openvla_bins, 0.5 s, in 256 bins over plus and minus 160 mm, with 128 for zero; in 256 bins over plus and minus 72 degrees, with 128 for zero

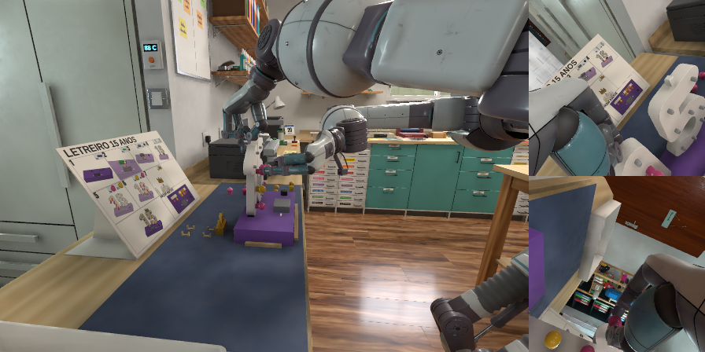R 16 -23 626, -97 17 16, -11 27 -96, 4, tips 22 42 152, 24 78 155, 9 55 79. L -54 -75 662, 0 96 27, 85 15 -51, 0, tips 30 -55 100, 26 -60 154, 8 -55 93. Base. Camera 354, 0 -96 -27

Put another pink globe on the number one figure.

125 127 131 128 120 126 0 128 128 128 128 128 128 128 128 128 128 128 128 128 128 128 0 128 128 128 128 128 128 128 128 128 128 128 128
